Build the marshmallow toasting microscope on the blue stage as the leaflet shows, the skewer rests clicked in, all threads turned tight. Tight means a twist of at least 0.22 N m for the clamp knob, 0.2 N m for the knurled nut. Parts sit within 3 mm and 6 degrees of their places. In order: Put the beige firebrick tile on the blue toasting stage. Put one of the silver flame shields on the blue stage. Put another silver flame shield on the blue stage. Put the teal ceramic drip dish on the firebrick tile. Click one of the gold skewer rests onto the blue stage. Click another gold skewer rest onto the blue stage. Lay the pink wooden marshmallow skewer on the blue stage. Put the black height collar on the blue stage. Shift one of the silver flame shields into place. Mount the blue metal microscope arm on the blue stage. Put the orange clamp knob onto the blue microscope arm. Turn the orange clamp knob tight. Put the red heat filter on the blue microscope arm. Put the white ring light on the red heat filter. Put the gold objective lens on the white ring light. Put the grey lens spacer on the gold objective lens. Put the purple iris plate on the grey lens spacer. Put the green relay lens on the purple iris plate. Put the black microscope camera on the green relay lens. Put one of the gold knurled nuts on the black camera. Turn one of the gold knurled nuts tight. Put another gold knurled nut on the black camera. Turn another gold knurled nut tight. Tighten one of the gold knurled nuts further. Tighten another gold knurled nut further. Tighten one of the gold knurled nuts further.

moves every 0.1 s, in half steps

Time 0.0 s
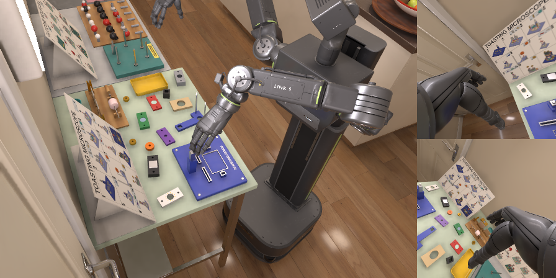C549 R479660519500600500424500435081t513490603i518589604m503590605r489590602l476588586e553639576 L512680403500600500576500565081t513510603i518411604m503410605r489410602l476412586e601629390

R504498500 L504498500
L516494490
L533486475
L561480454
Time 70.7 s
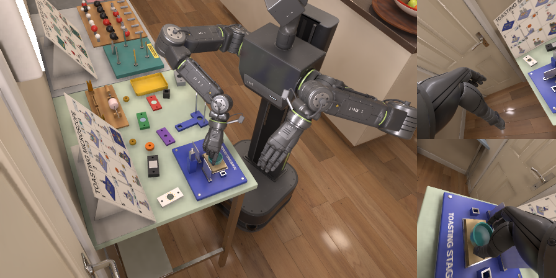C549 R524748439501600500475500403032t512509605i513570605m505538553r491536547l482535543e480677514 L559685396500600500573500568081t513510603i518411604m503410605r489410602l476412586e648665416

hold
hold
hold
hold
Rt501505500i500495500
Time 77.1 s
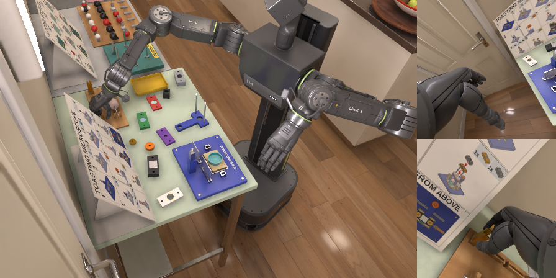C549 R415744478500600500409500458016t513519604i513559605m505536562r492534556l482533550e467684556 L559685396500600500573500568081t513510603i518411604m503410605r489410602l476412586e648665416

Rt500504500i500495500
Rt500505500i500495500
Rt500505500i500495500
Rt500504500i500495500
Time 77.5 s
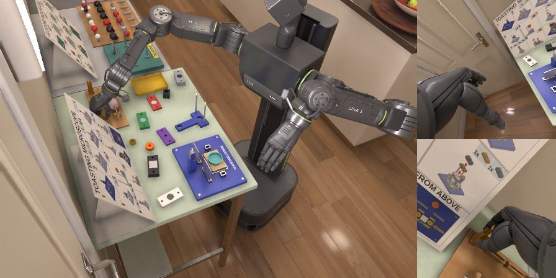C549 R415744478500600500409500458009t513523604i513554605m505536563r492533556l482533550e467684556 L559685396500600500573500568081t513510603i518411604m503410605r489410602l476412586e648665416

Rt500504500i500495500
Rt500501500i500498500
Rt500506498i501492497m500500499r500501499
Rt501513496i502486495m500500497r500500498l500500498
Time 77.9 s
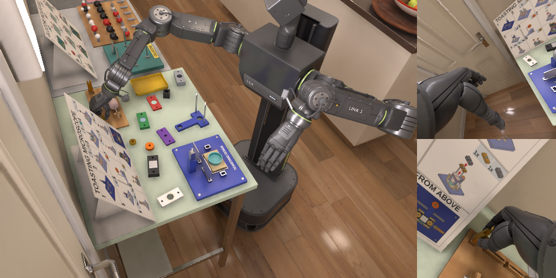C549 R415744478500600500409500458007t513525605i513552606m505537563r492534555l482533550e467684556 L559685396500600500573500568081t513510603i518411604m503410605r489410602l476412586e648665416

Rt502518494i503482493r500500497l501500498
Rt502518494i503484494m500500497
R502490502t502519494i503483494m500500497r500500498l501500498
R502480502r500500498
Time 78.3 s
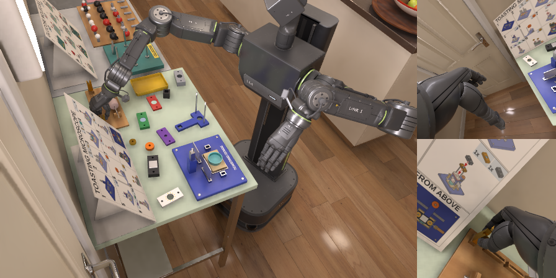C549 R415744478500600500409500458005t513526604i513551605m505537559r492533553l482533548e467684556 L558685396500600500573500568081t513510603i518411604m503410605r489410602l476412586e648665416

R502468500t502518494i503483493m500500497r500500498l500500498e504484500
R502458500e504480498
R504440500m500500497r500500498l500500498e506474500
R510424500e508472506
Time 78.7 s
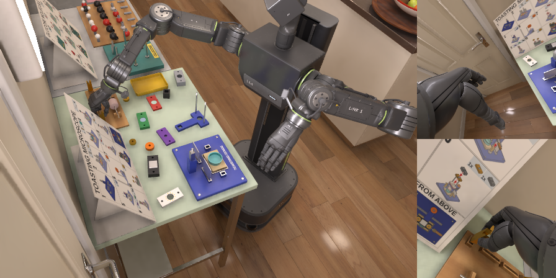C549 R415738478500600500409500458005t512526604i515551606m505537556r492533550l482533546e467681557 L558685396500600500573500568081t513510603i518411604m503410605r489410602l476412586e648665416

R530410495e510466508
R557406491m500501498r500501498l500501498e512460511
R587420482e512460509
R613440477e512462507
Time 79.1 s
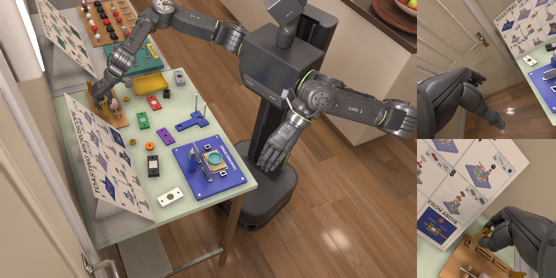C549 R422724477500600500409500458005t512526604i515551606m505538553r492534548l482534543e469675559 L558685396500600500573500568081t513510603i518411604m503410605r489410602l476412586e648665416

R629464472500500500500e510468498
R640480471t504518494r500501499l500501500e510470490
R644492469e509472478
R648496467e512468467
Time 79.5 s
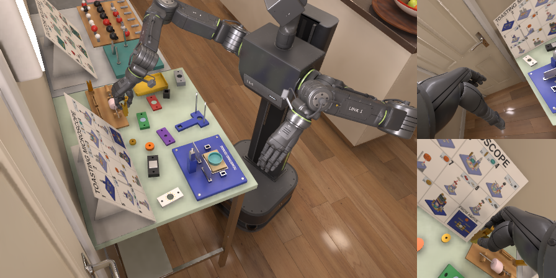C549 R442720472499600499409499458006t513526604i515551606m505538553r492535547l482535543e471670558 L559685396500600500573500568081t513510603i518411604m503410605r489410602l476412586e648665416

R648496463e520450449
R646498459r499501500e531434435
R642498455e540428422
R641498451e550426410
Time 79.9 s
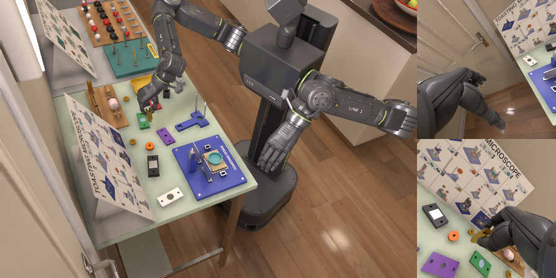C549 R465719465499600499409499458006t513526604i515551606m505538553r491536547l482535543e475661550 L559685396500600500573500568081t513510603i518411604m503410605r489410602l476412586e648665416

R639498445e559430403
R637498440e571432395
R633498434e579440390
R629498430e583454390
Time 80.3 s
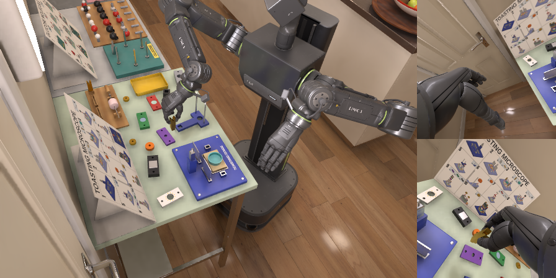C549 R487719456499600500409499458006t513526604i515551606m505538553r491536547l482535543e485650534 L559685396500600500573500568081t513510603i518411604m503410605r489410602l476412586e648665416

R626498424t504518493e593460390
R624498420e595474392
R622496416e593490396
R620496416e583508400
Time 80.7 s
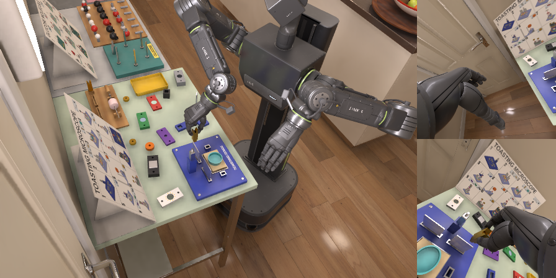C549 R506719443499600500409499458006t515526604i515551606m505538553r491536547l482535543e500645517 L559685396500600500573500568081t513510603i518411604m503410605r489410602l476412586e648665416

R618498414e565536399
R614506417e547562398
R600530427e537576406
R581558442e534578416
